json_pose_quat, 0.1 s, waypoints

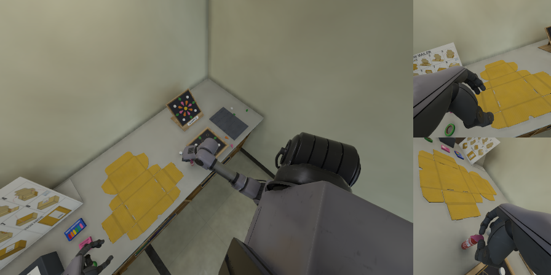R 385 -204 859, 0 0 -100, 91 42 0, 4, tips 15 31 109, 22 55 110, 5 44 63, -12 42 56, -28 40 51. L 440 282 1012, -7 -34 -94, -98 18 1, 50, tips 15 -14 124, 23 -79 125, 5 -79 125, -11 -41 66, -27 -38 59. Base. Head -60 65. Camera 190 -53 1660, 21 -37 -90, -87 -50 0
{"right": {"position": [0.385, -0.204, 0.859], "rotation": [0.000, 0.539, 0.842, -0.001], "gripper": 0.004, "thumb": [0.015, 0.031, 0.109], "index": [0.022, 0.055, 0.110], "middle": [0.005, 0.044, 0.063], "ring": [-0.012, 0.042, 0.056], "little": [-0.028, 0.040, 0.051]}, "left": {"position": [0.440, 0.282, 1.012], "rotation": [0.135, 0.631, -0.756, 0.109], "gripper": 0.050, "thumb": [0.015, -0.014, 0.124], "index": [0.023, -0.079, 0.125], "middle": [0.005, -0.079, 0.125], "ring": [-0.011, -0.041, 0.066], "little": [-0.027, -0.038, 0.059]}, "base": [0.000, 0.000, 0.000], "head": [-1.050, 1.130]}

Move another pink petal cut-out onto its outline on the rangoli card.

{"right": {"position": [0.380, -0.215, 0.866], "rotation": [0.000, 0.542, 0.840, -0.001], "gripper": 0.000, "thumb": [0.016, 0.038, 0.106], "index": [0.021, 0.048, 0.106], "ring": [-0.012, 0.042, 0.057], "little": [-0.027, 0.039, 0.052]}, "left": {"position": [0.440, 0.281, 1.013], "rotation": [0.140, 0.629, -0.756, 0.113], "gripper": 0.051, "index": [0.023, -0.078, 0.125], "middle": [0.005, -0.080, 0.125], "ring": [-0.012, -0.040, 0.064], "little": [-0.027, -0.038, 0.058]}, "base": [0.000, -0.001, 0.000]}
